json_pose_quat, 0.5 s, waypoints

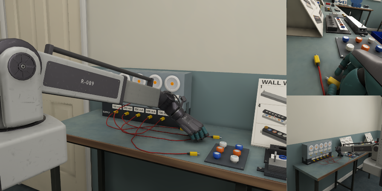R 775 -182 823, 47 -15 -87, -31 -95 0, 7, tips 17 30 104, 18 66 105, 7 36 87, -8 31 78, -18 32 70. Base. Camera -220 -567 1205, 81 56 -18, 57 -82 1
{"arm": {"position": [0.775, -0.182, 0.823], "rotation": [0.039, 0.955, -0.150, 0.254], "gripper": 0.007, "thumb": [0.017, 0.030, 0.104], "index": [0.018, 0.066, 0.105], "middle": [0.007, 0.036, 0.087], "ring": [-0.008, 0.031, 0.078], "little": [-0.018, 0.032, 0.070]}, "base": [0.000, 0.000, 0.000]}

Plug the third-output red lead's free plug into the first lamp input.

{"arm": {"position": [0.775, -0.182, 0.814], "gripper": 0.002, "thumb": [0.018, 0.032, 0.103], "index": [0.018, 0.063, 0.104], "middle": [0.006, 0.036, 0.086], "ring": [-0.009, 0.031, 0.077]}}
